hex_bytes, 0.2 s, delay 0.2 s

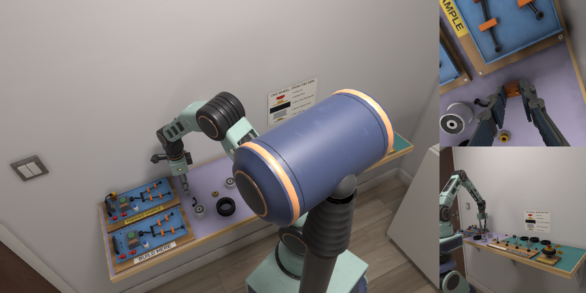R -243 966 780, 1 100 0, -24 1 97, 25. Base. Camera 1005, -8 70 71, 99 11 0

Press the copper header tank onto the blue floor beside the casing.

7FF7FD710800800800E8A800800800
